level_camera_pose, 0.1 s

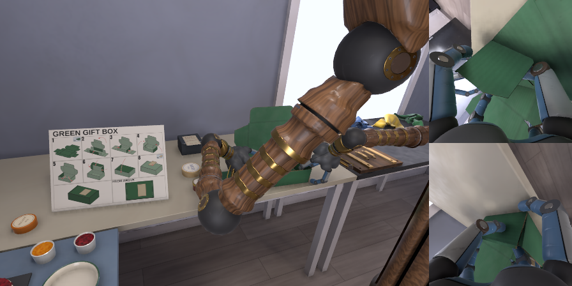R 457 576 961, -27 80 54, -90 0 -44, 4, tips 0 3 171, 64 0 179, -2 26 180, -76 -6 181. L 224 584 934, 78 58 23, -55 82 -16, 49, tips 0 39 179, 93 4 179, 0 -30 179, -121 -1 173. Base. Camera 632, 2 44 90, 100 -4 0
R614644490473580554410500456004t500500500i500500500m500500500r500500500 L556646484578558523445582484049t500500500i500500500m500500500r500500500 B500500500

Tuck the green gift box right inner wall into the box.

R614644490473580554410500456000t500502497m501497499 L556647484579557523445582484063t500517502i495496500r501501500
